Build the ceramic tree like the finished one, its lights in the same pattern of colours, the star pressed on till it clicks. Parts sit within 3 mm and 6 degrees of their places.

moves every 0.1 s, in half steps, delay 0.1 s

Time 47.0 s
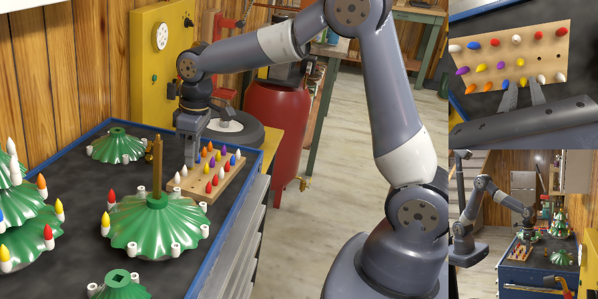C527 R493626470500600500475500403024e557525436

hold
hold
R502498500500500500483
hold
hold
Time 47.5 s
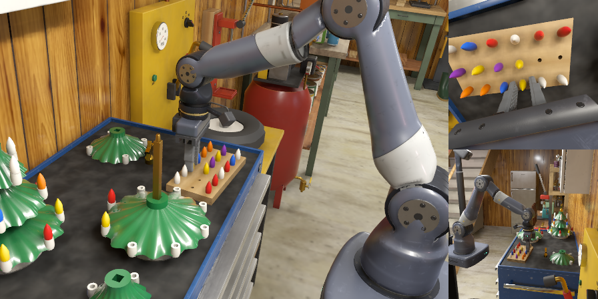C527 R493627470500600500475500403020e557525436

hold
hold
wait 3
R502484502
R500468498
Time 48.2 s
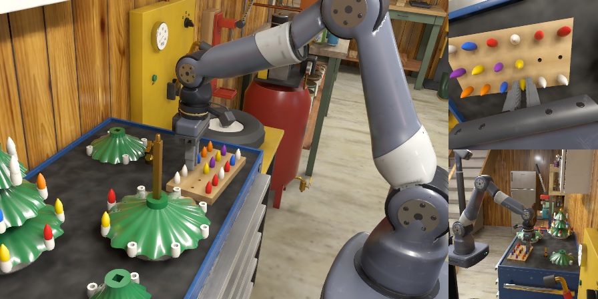C527 R493627470500600500475500403012e557525436

R492444481
R479430460
R463432432
R451444411
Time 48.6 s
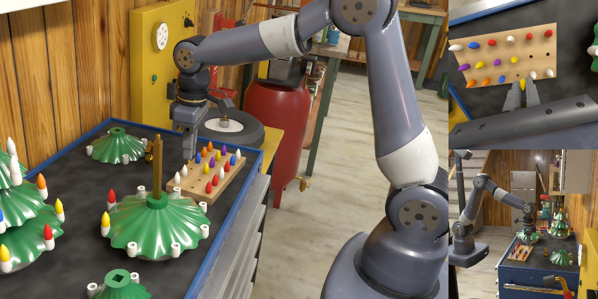C527 R490615464500600500475500403012e560522431

R441464398
R439482397
R442496404
R449504416
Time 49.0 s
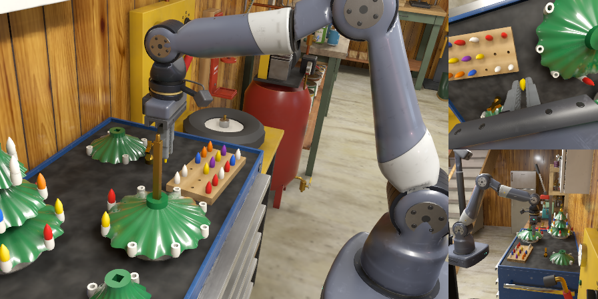C527 R477608443501600501475501403012e554525423

R467514444
R484518472
R495512491
R500502498
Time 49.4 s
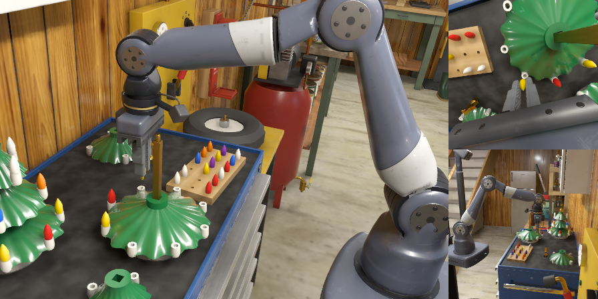C527 R470611433501600500475500403012e550527421

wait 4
R504498501
hold
hold
R502498502
hold
R502500502
R502504502
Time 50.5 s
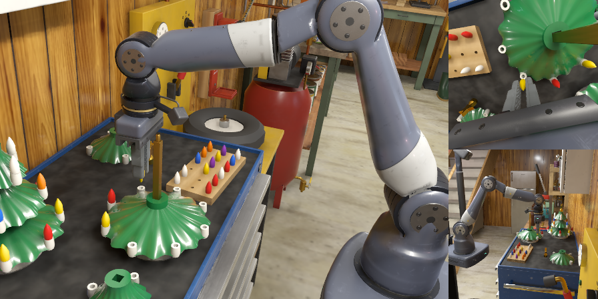C527 R470611432500600500475500403012e549527421

R502508502
R504510500
R504510500
R502510500
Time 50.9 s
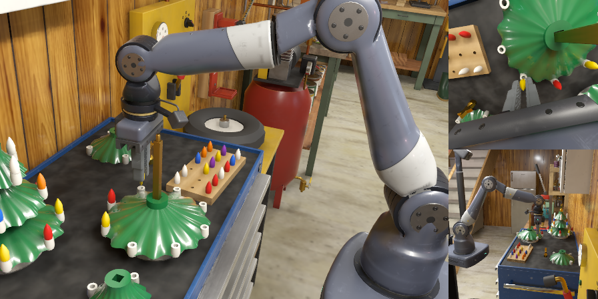C527 R470614432500600500475500403012e549527421

R502512502
R502510502
R502510502
R502510500
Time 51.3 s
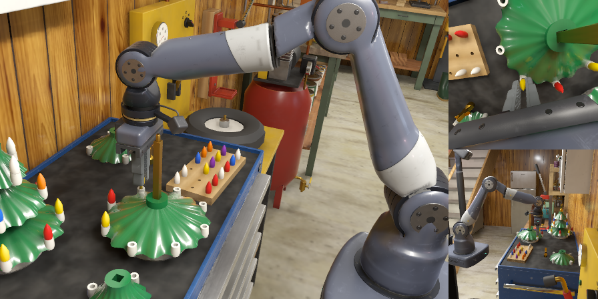C527 R470616432500600500475500403012e548528421

R502512500
R502512502
R502514502
R502516502
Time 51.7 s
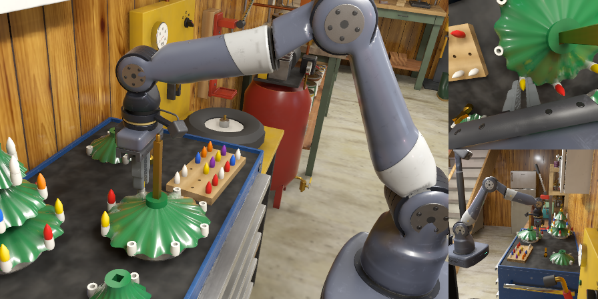C527 R470618432500600500475500403012e548528421

R502514502
hold
hold
R502506502
R502498502500502500510
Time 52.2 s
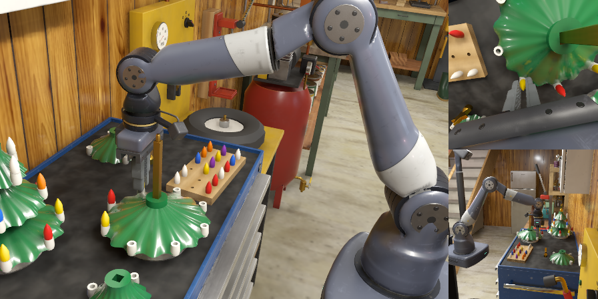C527 R470618432500600500475500403012e548528421

R502498502500502500509
R502496502500500500500
hold
hold
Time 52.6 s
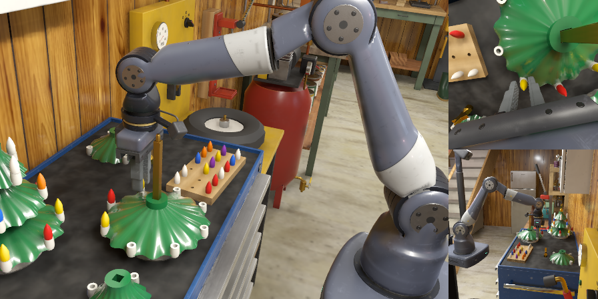C527 R470618432500600500475500403021e548528421

hold
R502488500
R504474501
R509454505500494500500
R518442512500488500500
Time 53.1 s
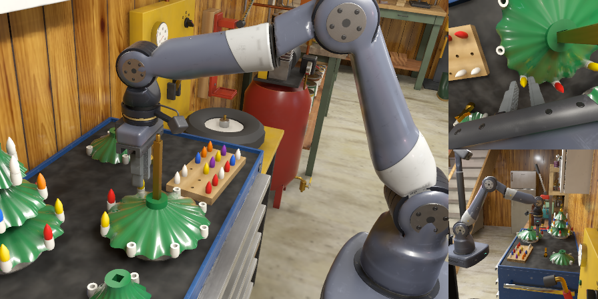C527 R471613433500600500476500403021e550527421

R537452526500480500500
R559472541500476500503
R575498549500474500500
R581518550500474500500
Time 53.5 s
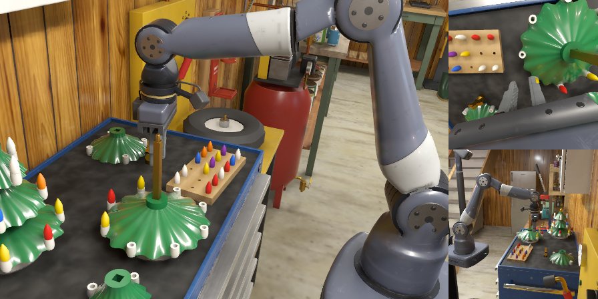C527 R481607440500600500493500400024e560521423

R586532542500476500500
R584538528500476500500
R574540515502478500500
R559538507502482500500
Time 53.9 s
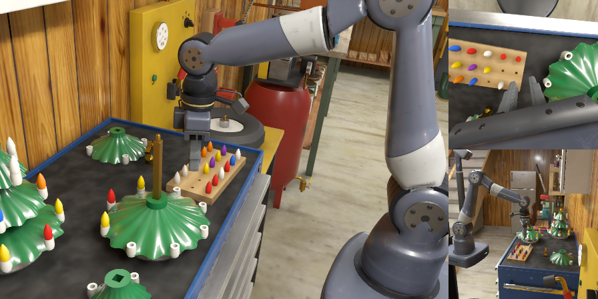C527 R497614446500600500509500400024e568518423

R539530503500486500500
R520518502500490500500
R508508501
hold
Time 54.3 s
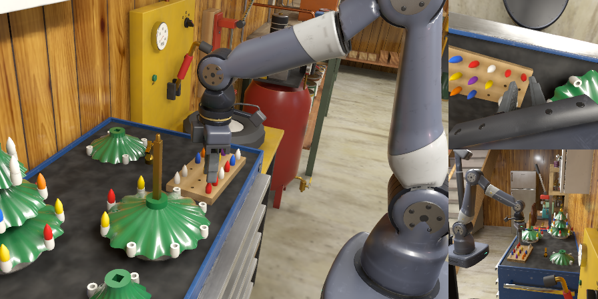C527 R504619447500600500519500402024e572516423

hold
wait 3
R500500498
hold
hold
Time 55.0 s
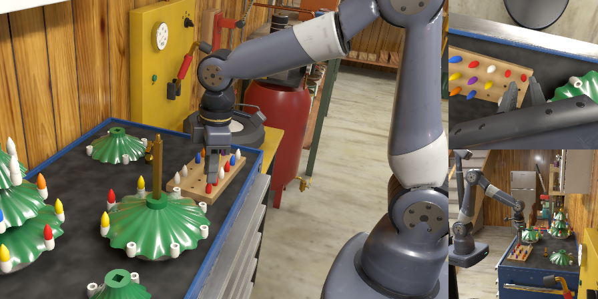C527 R504620447500600500518500402024e572516423

hold
R502514502
R500528502
R500536502
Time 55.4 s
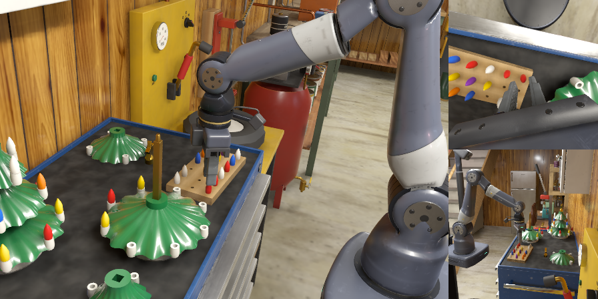C527 R504623447500600500518500402024e570517424

R502534502
R502520502
R502506500
hold
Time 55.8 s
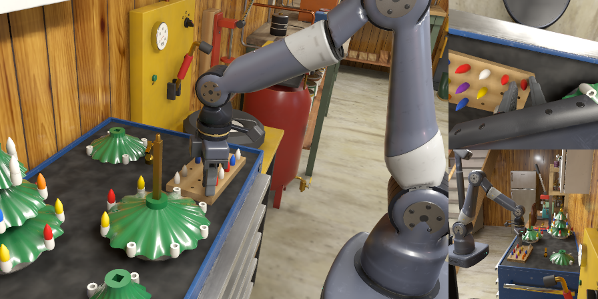C527 R504627447500600500518500402024e568518425

R502498500500500500483
hold
hold
hold
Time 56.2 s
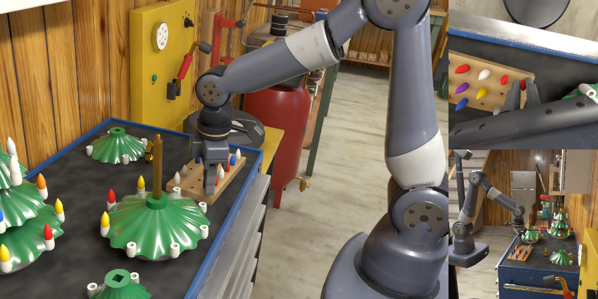C527 R504627447500600500518500402012e568518425

hold
R502500500500500500495
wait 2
R502488502
R500474500
R495450495
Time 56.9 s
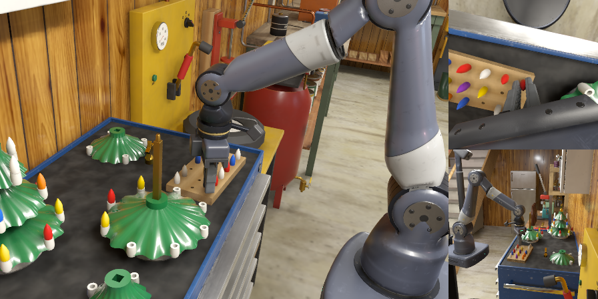C527 R504625447500600500518500402012e569518424

R486430488
R466424472
R446430456
R439460447
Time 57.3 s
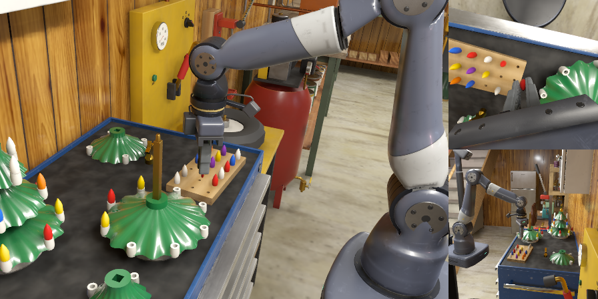C527 R496610441500600501518501402012e571517421

R444492453
R462514470
R484520488
R498514496498500502500
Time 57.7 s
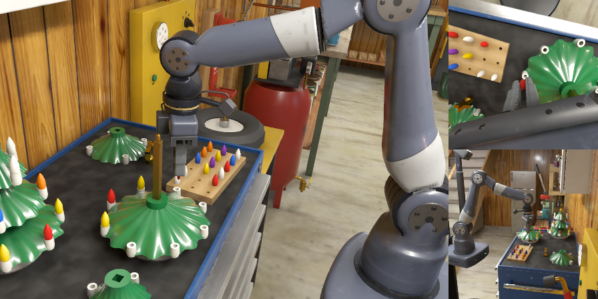C527 R488611434500600500518500402012e564519420

hold
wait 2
R502500500
R502506500
R504510500
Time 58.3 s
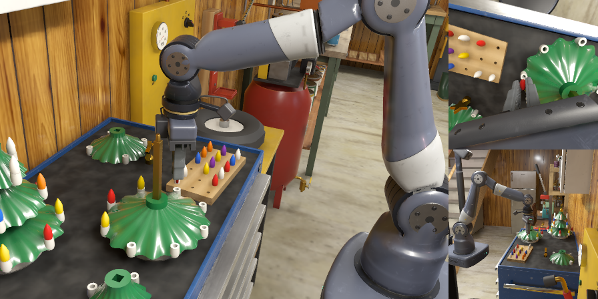C527 R488612434500600500518500402012e564519420

R502510500
R502510500
R502510500
R502510500
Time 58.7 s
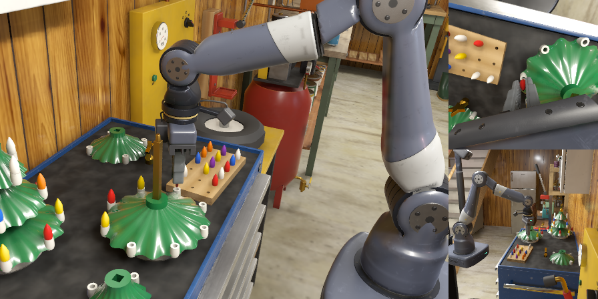C527 R488614433500600500518500402012e563519420

R502510500
R502510502
R502512500
R502514500
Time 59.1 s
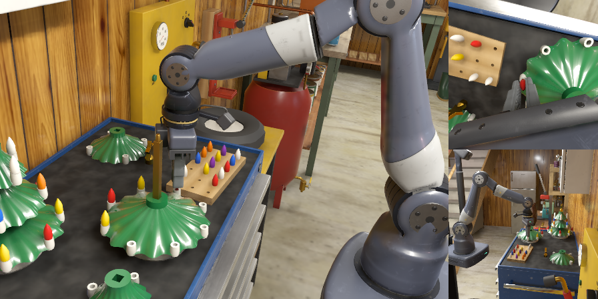C527 R488616433499600500519500402012e562520420

R502514502
R502516502
R502518502
hold
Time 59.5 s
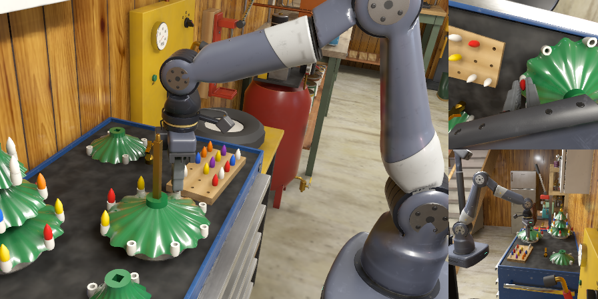C527 R488618433499600500519500402012e561520420

hold
R502504500
R502500500500500498510
R502498500500500500509
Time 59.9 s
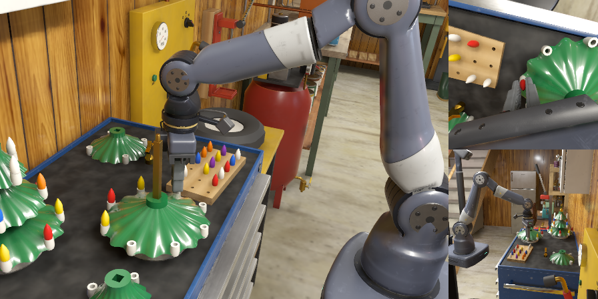C527 R488618433500600500518500402017e561520420

hold
R504496501500500500500
R502498502
hold
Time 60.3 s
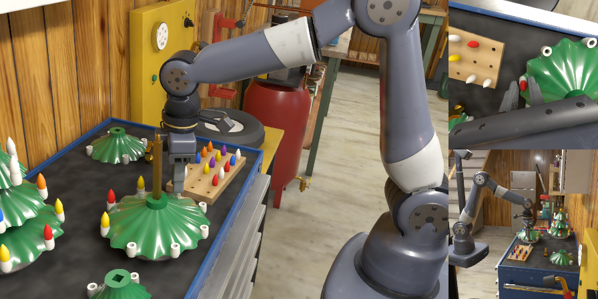C527 R488618433500600500519500402021e562520420

hold
hold
R502488502
R504474501
R507454507500506500500
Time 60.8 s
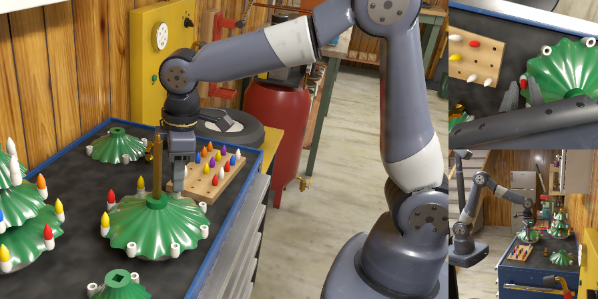C527 R488616433500600500518500402021e563520420

R510442517500512500500
R521450542500518500500
R530470565500522500503
R538496580500526500500
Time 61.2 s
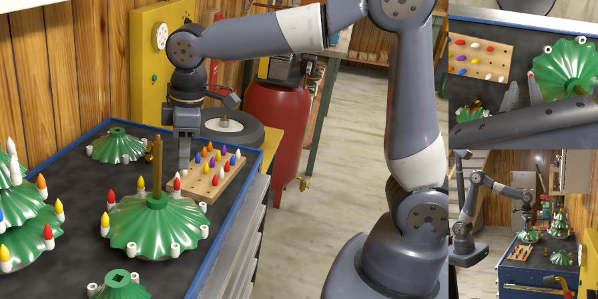C527 R492606442500600500506500400023e568518422

R539516584500526500500
R537532584500526500500
R532542579500524500500
R526544567502522500500
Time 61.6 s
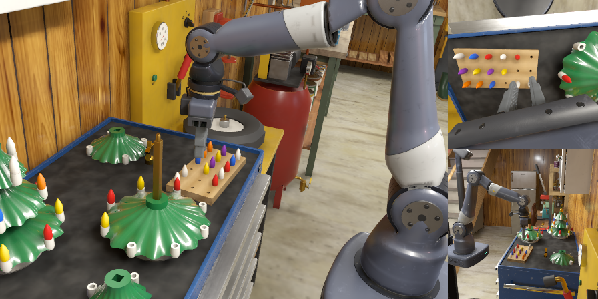C527 R499612459500600499487499401024e569518428

R520542550502520500500
R512532531502516500500
R506520513500510500500
R502510504
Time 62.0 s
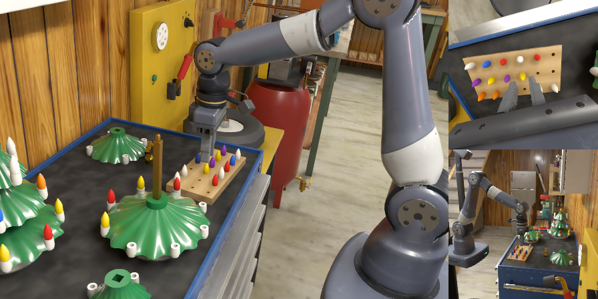C527 R502619466500600500476500403024e567519431

hold
hold
hold
R502512498
R502528498
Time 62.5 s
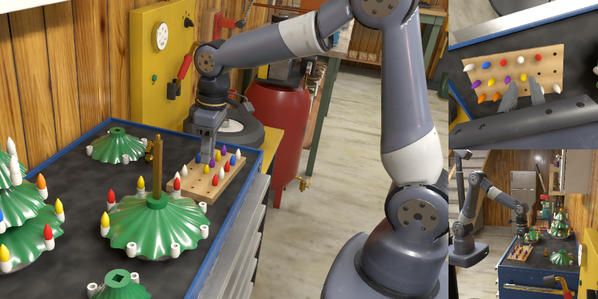C527 R502620467500600500475500403024e567520432

R502534500
R502532500
R502518500
hold
